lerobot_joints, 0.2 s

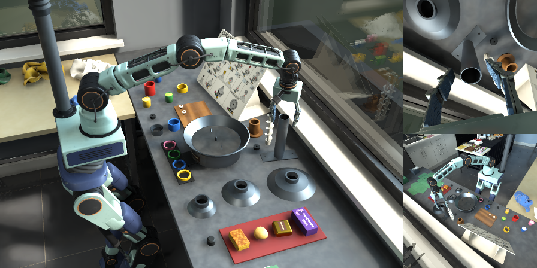R joints 16 62 -1 42 10 72 -66, 716 -151 955, 11 13 -99, -74 67 0, 74. Torso joints 372. Base. Camera -76 -1336 1971, 28 74 -62, 94 -35 0
{"j1.pos": 15.5, "j2.pos": 62.0, "j3.pos": -0.9, "j4.pos": 42.4, "j5.pos": 9.9, "j6.pos": 71.8, "j7.pos": -66.4, "grip.pos": 53, "t1.pos": 372.1, "forward.pos": 0.0, "left.pos": 0.0, "turn_left.pos": 0.0}

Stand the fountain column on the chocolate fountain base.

{"j1.pos": 15.4, "j2.pos": 63.8, "j3.pos": -0.6, "j4.pos": 43.8, "j5.pos": 9.9, "j6.pos": 68.5, "j7.pos": -66.6, "grip.pos": 53, "t1.pos": 372.1, "forward.pos": 0.0, "left.pos": 0.2, "turn_left.pos": 0.0}
